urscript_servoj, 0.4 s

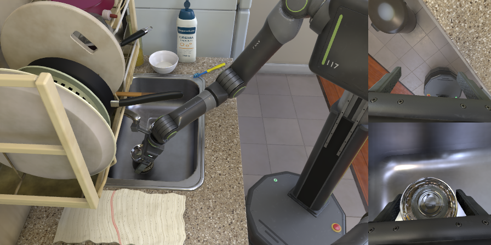R joints 21 20 61 -2 -62 47, 595 -447 51, 36 -35 -87, -71 -71 0, 102. L joints 47 11 66 13 -112 8, 642 234 246, 0 0 -100, 0 -100 0, 110. Torso joints 839. Camera 954 201 1021, -46 -51 -73, -74 67 0
servoj([0.3721, 0.3427, 1.0721, -0.0408, -1.0734, 0.8283]) # right
rq_move(18) # right
servoj([0.8206, 0.1852, 1.1544, 0.2202, -1.9522, 0.1323]) # left
rq_move(0) # left
set_torso([0.839])

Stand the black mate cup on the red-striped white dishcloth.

servoj([0.3846, 0.3432, 1.0306, -0.0401, -1.0424, 0.8278]) # right
